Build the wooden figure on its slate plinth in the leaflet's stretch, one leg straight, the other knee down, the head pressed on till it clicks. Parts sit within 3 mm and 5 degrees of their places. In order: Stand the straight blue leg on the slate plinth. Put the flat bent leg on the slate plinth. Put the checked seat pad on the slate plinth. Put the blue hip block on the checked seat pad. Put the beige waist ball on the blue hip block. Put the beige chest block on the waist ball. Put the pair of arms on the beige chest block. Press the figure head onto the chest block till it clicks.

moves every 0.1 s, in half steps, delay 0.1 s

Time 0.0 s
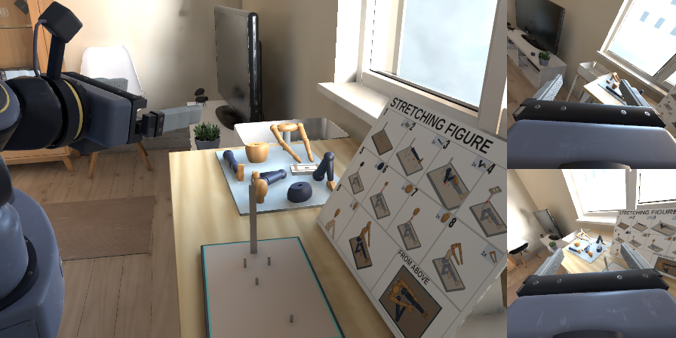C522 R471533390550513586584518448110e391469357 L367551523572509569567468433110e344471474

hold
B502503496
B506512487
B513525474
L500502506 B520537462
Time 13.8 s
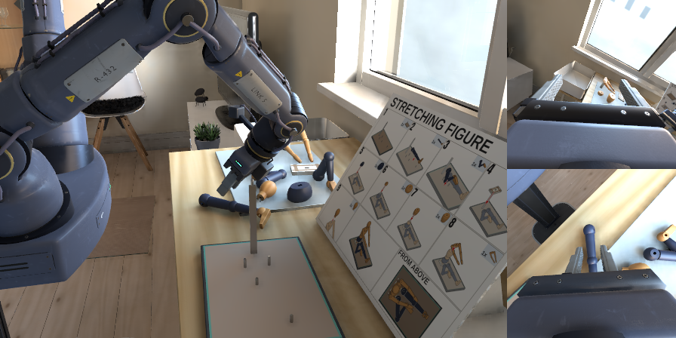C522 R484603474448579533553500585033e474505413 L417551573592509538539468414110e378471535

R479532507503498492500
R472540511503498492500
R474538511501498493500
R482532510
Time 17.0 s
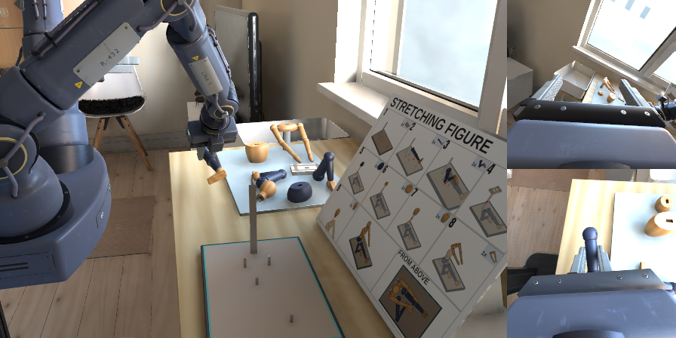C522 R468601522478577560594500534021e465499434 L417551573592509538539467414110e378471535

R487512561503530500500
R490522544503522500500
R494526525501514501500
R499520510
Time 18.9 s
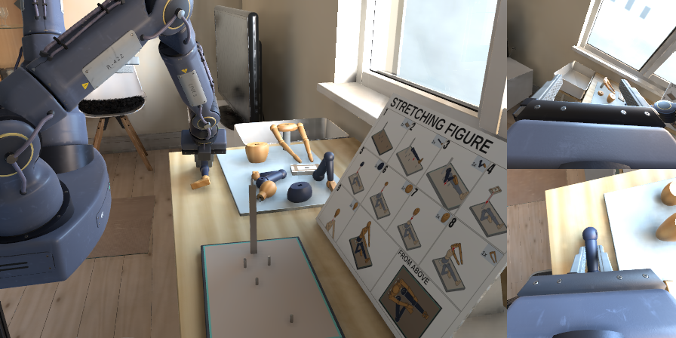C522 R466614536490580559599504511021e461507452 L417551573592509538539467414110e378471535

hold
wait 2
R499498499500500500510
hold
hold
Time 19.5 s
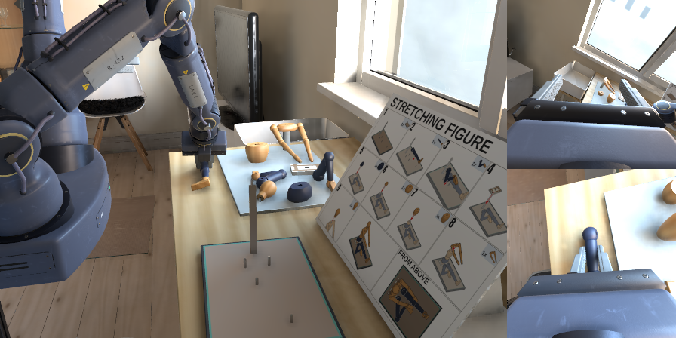C522 R466614536490580559599504511021e461507452 L417551573592509538539467414110e378471535

hold
hold
hold
hold
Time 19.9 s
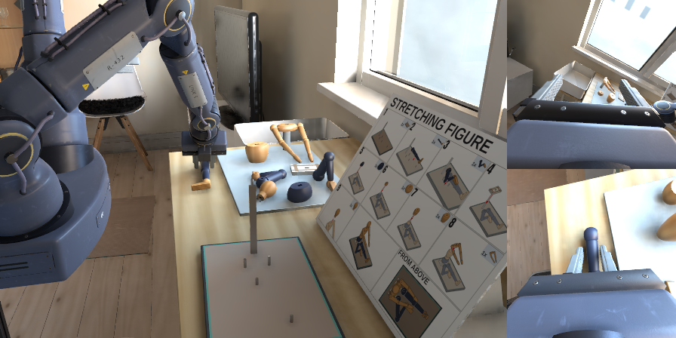C522 R466614536490580559599504511031e461507452 L417551573592509538539467414110e378471535

hold
R500496497
hold
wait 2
R499480493
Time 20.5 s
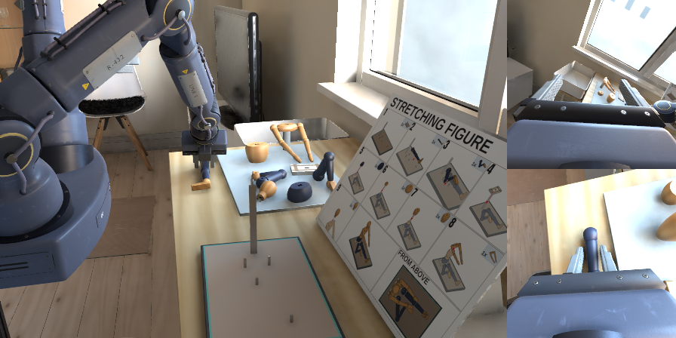C522 R466613536490580559599504511031e461506452 L417551573592509538539467414110e378471535

R500460483500502500500
R499446473504512501500
R497446469508524500497
R497456469511532500500
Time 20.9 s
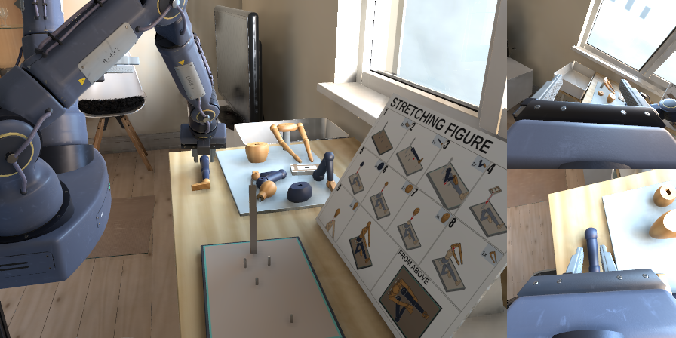C522 R466607534492579560600504508031e459501448 L417551573592509538539467414110e378471535

R497468472511536500500
R497480472511538500500
R496484473513538499500
R497486475511538497500
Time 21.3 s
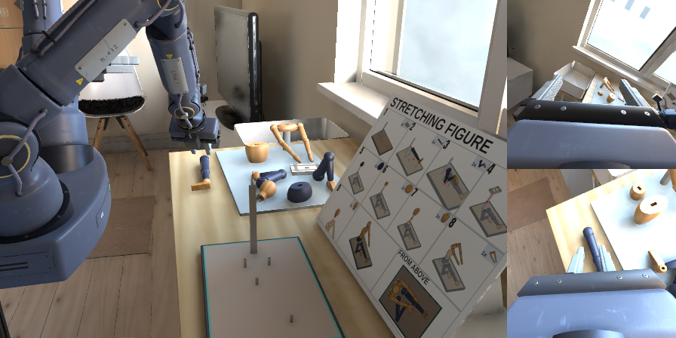C522 R465600528507575566599505484028e463498437 L417551573592509538539467414110e378471535

R497486475511536497500
R496484476513536496500
R496486473513536496497
R496486473511538494500
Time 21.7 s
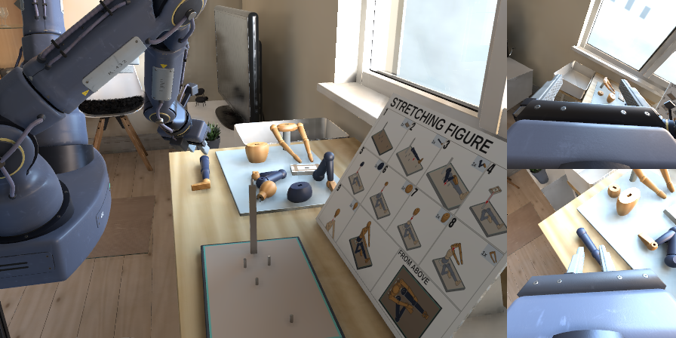C522 R465597523526569568591505459028e469502431 L417551573592509538539467414110e378471536

R497486472510538493500
R497486472510538493500
R497486472510538493500
R496484470509538492500
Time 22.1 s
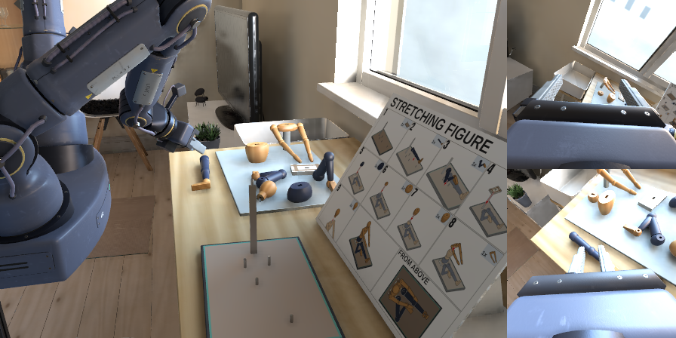C522 R465595518546562563577506437025e470505434 L417551573592509538539467414110e378471535

R497484469507538490497
R496486467509538489500
R497486469509538489500
R496486467507538490500
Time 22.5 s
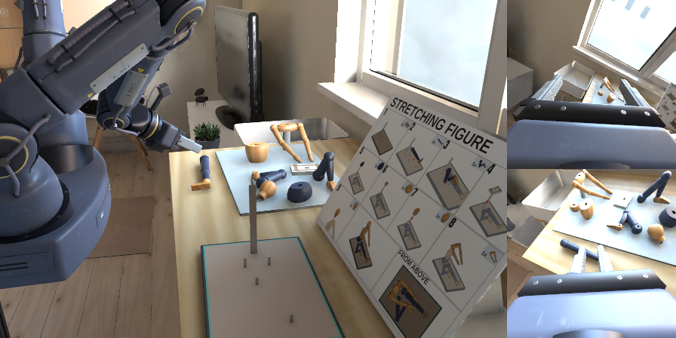C522 R464592512565555552559506419022e467505442 L417551573592509538539467414110e378471535

R496484467506536489500
R496486473504532490500
R497490477503526492500
R497494483503518494500
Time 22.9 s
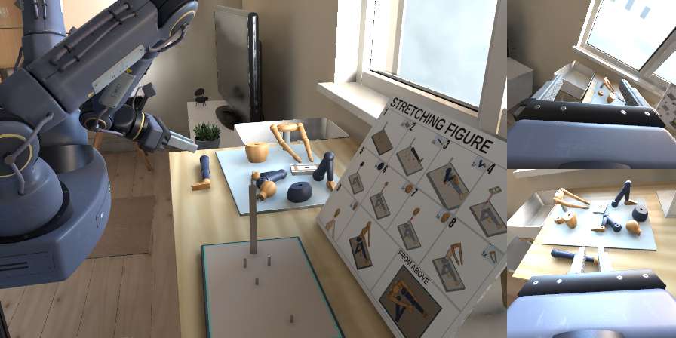C522 R464589506580548536538507408022e462507451 L417551573592509538539467414110e378471535

R497494489501512496500
R499496493
hold
hold
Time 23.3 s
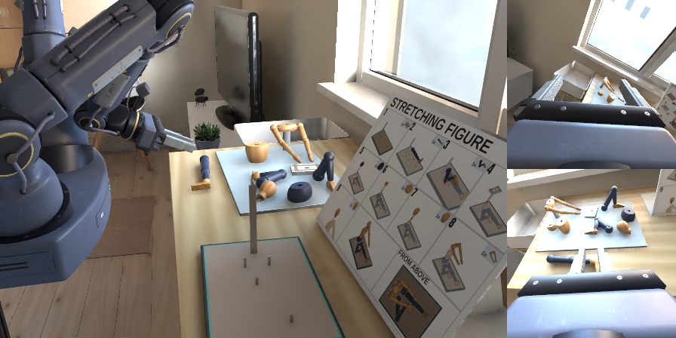C522 R463588503584545529529507404022e460508454 L417551573592509538539467414110e378471535

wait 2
R499508499e493504501 L499508499e500510500
R497524497e493522501 L499524499e500528500
R499542499e497540503 L499542499e499544504
R500552497e501552504 L500552497e497550511
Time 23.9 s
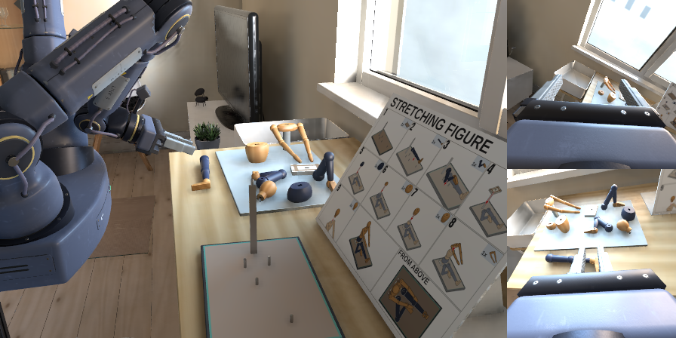C522 R463590503584545529529507404022e460510454 L417553573592509538539467414110e378473536

R500552497e500550506 L500552497e496550513
R497548497e500548503 L499546496e499548504
R499532499e500536494 L497530497e506538483
Re499518493 L497512497e506520480
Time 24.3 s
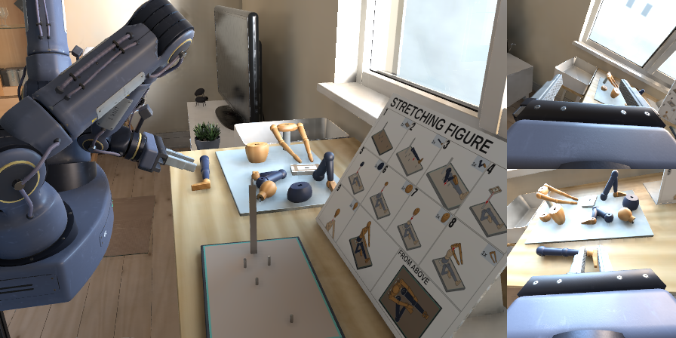C522 R463601503584545529529507404022e460520455 L417564573592509538539467414110e378483538

L499504499
L499498499
hold
hold
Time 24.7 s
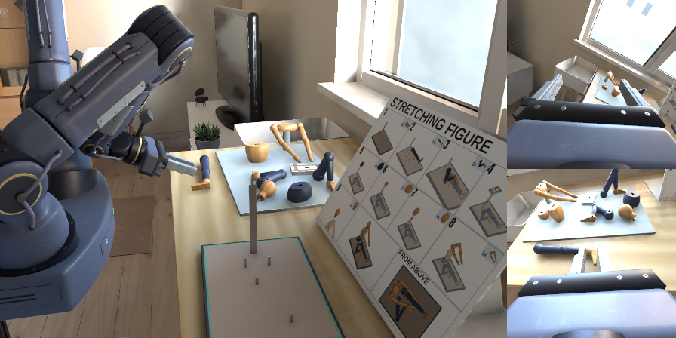C522 R463603503584545529529507404022e460522454 L417566573592509538539468414110e378486535

R504516499500502500500
R508532500499502501500
R511540500
R508538500
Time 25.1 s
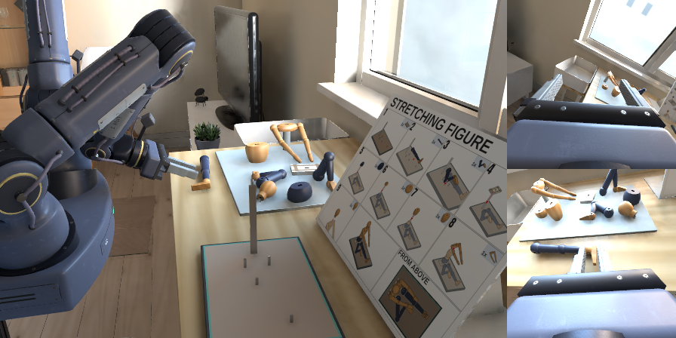C522 R464606503585546528528507404022e460524456 L417566573592509538539467414110e378486535

R507532499
R503522500
R501510499
hold
